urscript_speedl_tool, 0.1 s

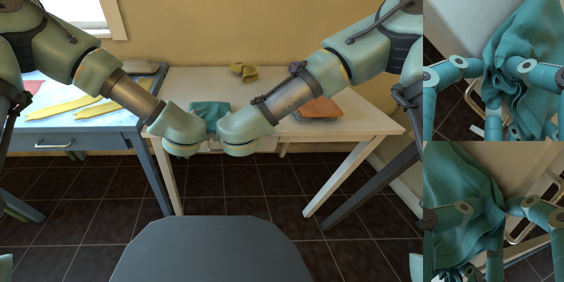R 55 367 446, -1 61 79, 0 79 -61, 27, tips 0 -20 147, 18 11 147, -18 13 147. L -56 367 447, 1 61 79, 0 -79 61, 24, tips 0 22 145, 16 -9 144, -17 -10 145. Base. Head 0 43. Camera 1182, 0 68 73, 100 0 0

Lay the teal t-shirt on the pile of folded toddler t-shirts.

speedl(in_tool([-0.001, -0.013, -0.001, -0.01, 0.03, 0.02]), a=5) # right
rq_move(241) # right
set_thumb([0.000, 0.020, 0.001]) # right
set_index([-0.011, -0.009, 0.000]) # right
set_middle([0.000, 0.000, 0.000]) # right
speedl(in_tool([0.000, 0.009, -0.003, 0.00, 0.00, 0.00]), a=5) # left
rq_move(213) # left
set_thumb([0.000, 0.000, 0.000]) # left
set_index([-0.010, 0.011, 0.001]) # left
set_middle([0.000, 0.000, 0.000]) # left
set_base([0.000, 0.000, 0.00])
set_head([0.00, 0.00])
